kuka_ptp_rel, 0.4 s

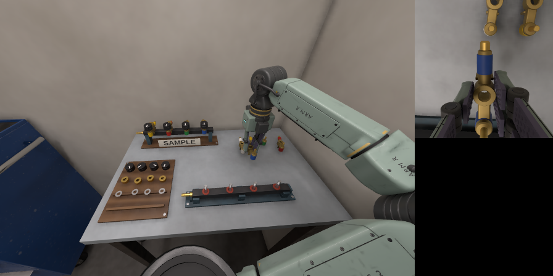R joints 99 107 -72 107 -68 101 23, 557 -299 102, 1 -1 -100, -18 -98 0, 22. Torso joints 586. Base. Camera 237 -26 467, 73 -23 -64, -30 -95 0

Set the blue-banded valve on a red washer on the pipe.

PTP_REL {A1 13.15, A2 -3.92, A3 6.86, A4 7.64, A5 1.32, A6 4.71, A7 -2.50}
GRIP(14.8)
